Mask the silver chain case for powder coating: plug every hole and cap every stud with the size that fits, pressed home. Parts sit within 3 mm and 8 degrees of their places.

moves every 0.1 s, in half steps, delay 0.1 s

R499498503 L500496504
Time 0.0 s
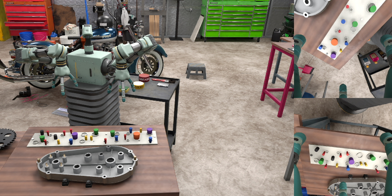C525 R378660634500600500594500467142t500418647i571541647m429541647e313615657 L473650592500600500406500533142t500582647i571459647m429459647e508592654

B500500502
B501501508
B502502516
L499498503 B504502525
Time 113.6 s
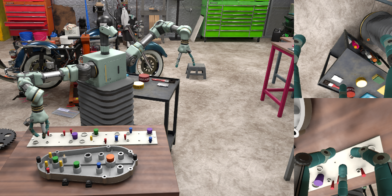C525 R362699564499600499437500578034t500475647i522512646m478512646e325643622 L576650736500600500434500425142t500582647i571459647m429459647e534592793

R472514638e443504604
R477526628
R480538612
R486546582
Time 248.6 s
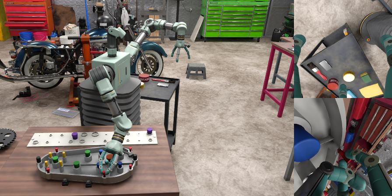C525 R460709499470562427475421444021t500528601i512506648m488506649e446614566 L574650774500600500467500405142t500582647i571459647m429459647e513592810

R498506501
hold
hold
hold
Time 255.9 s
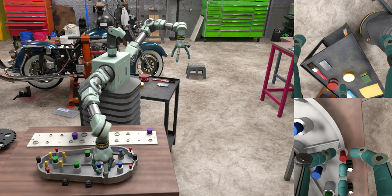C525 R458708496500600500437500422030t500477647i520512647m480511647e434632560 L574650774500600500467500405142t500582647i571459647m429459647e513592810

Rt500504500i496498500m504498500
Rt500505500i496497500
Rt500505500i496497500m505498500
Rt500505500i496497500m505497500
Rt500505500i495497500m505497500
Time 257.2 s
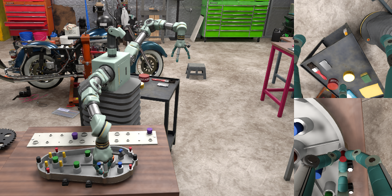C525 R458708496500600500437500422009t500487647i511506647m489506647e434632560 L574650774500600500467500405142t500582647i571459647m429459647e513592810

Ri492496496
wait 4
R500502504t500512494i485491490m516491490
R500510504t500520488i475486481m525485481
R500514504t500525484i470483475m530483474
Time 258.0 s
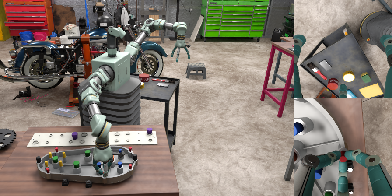C525 R458708496500600500437500422009t500487646i511506646m490506647e434632560 L574650774500600500467500405142t500582647i571459647m429459647e513592810

R497520503
R497534503t500523485
R497548503m529483476
R497548503
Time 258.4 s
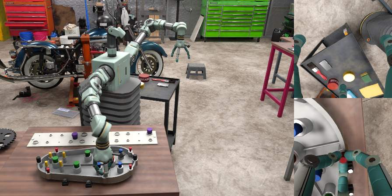C525 R459709496500600499437499422006t500489645i510506645m491506645e435633560 L573650774500600500467500405142t500582647i571459647m429459647e513592810

R494540502
R494514500
R494490500
R496486500
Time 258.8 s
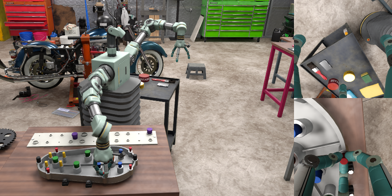C525 R459710496500600498437499422006t500491644i510507644m491507644e436634560 L574650775500600500467500406142t500582647i571459647m429459647e513592809

hold
hold
hold
hold
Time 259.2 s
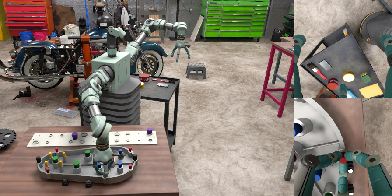C525 R459709496500600500437500422007t500489645i510506645m490506645e434632560 L574650773500600500467500405142t500582647i571459647m429459647e513592810

hold
hold
R498494505t500512493i484491490m517490489
R498496505t500501500i499500500m501500500
Rt500499500i501501500m499501500
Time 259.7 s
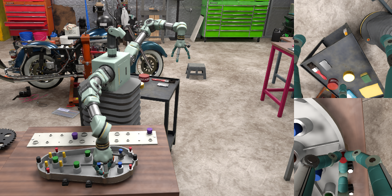C525 R459709496500600500437500422007t500489645i510506645m490506645e434632560 L574650774500600500467500405142t500582647i571459647m429459647e513592810

R498492505t500498500i502501500m498501500
R498476505t500497499i502501499m497501499
R498456507t500492500i507504500m493504500
R497428516t500482501i516509500m485508501
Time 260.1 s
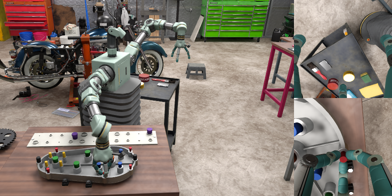C525 R458708496500600500437500422013t500486645i513508646m487508646e434632560 L574650774500600500467500405142t500582647i571459647m429459647e513592810

R494412530t500476501i522512501m480512501
R491408546t500473501i524514501m476513501
R488416560t500473500i524514500m475514500e446418528
R483426575t500481500i518510500
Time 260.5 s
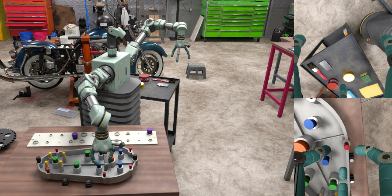C525 R458695499500600500437500422059t500461647i533519647m468519647e428622562 L574650774500600500467500405142t500582647i571459647m429459647e513592810

R480436590
R479448599t500496500
R479460599m498501500
R482474590
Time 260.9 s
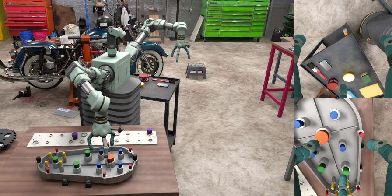C525 R456684513500600499437499422098t500443647i550529647m451528647e415608569 L574650774500600500467500405142t500582647i571459647m429459647e513592810

R484484578
R490490555
R494494530502502499500
hold
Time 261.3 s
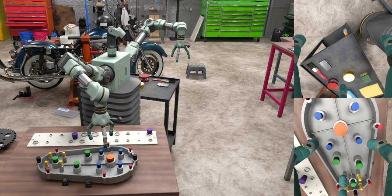C525 R453681527500600499437499422099t500442647i550529647m450529647e407600576 L574650774500600500467500405142t500582647i571459647m429459647e513592810

hold
hold
hold
hold
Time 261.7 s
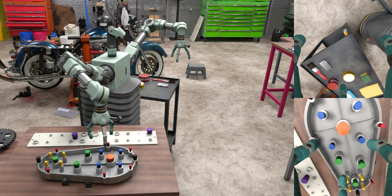C525 R453681528500600500436500423099t500442647i550529647m450529647e406600576 L574650774500600500467500405142t500582647i571459647m429459647e513592810

hold
hold
hold
hold
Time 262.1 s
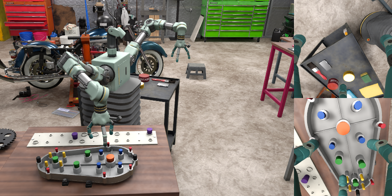C525 R453681528500600500436500423099t500442647i550529647m450529647e406600576 L574650774500600500467500405142t500582647i571459647m429459647e513592810

hold
hold
hold
hold
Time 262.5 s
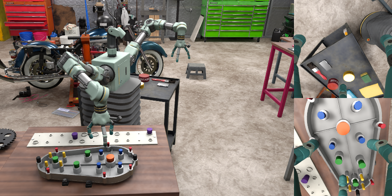C525 R453681528500600500436500423099t500442647i550529647m450529647e406600576 L574650774500600500467500405142t500582647i571459647m429459647e513592810

done
